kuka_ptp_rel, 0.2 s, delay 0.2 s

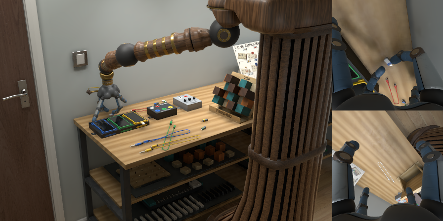R joints 101 83 -89 134 86 -96 -57, 411 -496 283, 0 0 -100, 0 100 0, 195, tips 0 -110 179, 109 0 179, 0 109 179, -109 0 179. L joints 47 76 -107 60 88 -66 -139, 791 453 20, 2 -4 -100, 90 43 0, 27, tips 0 24 163, 146 0 158, 0 -23 163, -144 0 159. Torso joints 406. Base. Camera -1158 1356 938, 77 -51 -39, -55 -83 -1

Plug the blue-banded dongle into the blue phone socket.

L: PTP_REL {A1 -0.21, A2 -0.44, A3 0.04, A4 -0.58, A5 -0.19, A6 0.23, A7 -0.27}
